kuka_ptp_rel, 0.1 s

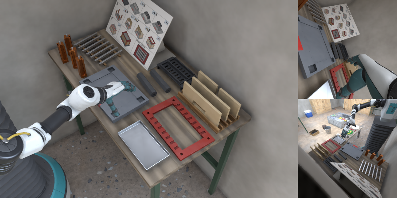R joints -26 71 108 12 -26 34, 453 -488 164, 34 -32 -89, 93 28 25, 96, tips 15 -12 123, 21 106 124, 4 106 125, -13 107 122, -28 104 102. Torso joints 405. Base. Camera -78 -1058 1071, 51 41 -76, 64 -77 0

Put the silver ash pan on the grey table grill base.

PTP_REL {A1 0.07, A2 -1.40, A3 -0.22, A4 1.87, A5 -1.14, A6 1.22}
